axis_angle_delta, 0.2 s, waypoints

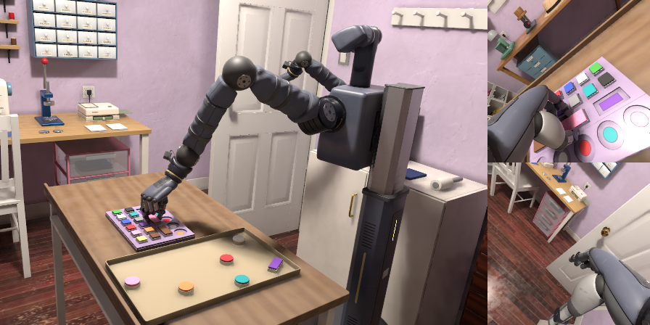R 540 -184 313, 0 0 -100, 100 0 0, 96, tips 15 -12 123, 21 106 124, 4 106 125, -13 107 122, -28 104 102. L 337 662 32, 0 0 -100, -19 -98 0, 13, tips 16 -27 124, 16 -64 125, 6 -45 63, -11 -43 56, -22 -42 51. Camera -648 1389 616, 63 -72 -30, -74 -67 8

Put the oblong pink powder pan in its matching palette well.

right rotation: 0.10 0.03 -1.00 0.1
left position: 0.0 0.0 0.2; gripper: 1.5; thumb: 0.0 0.2 0.0; index: 0.0 -0.2 0.0; ring: 0.0 0.0 0.0; little: 0.0 0.0 0.0
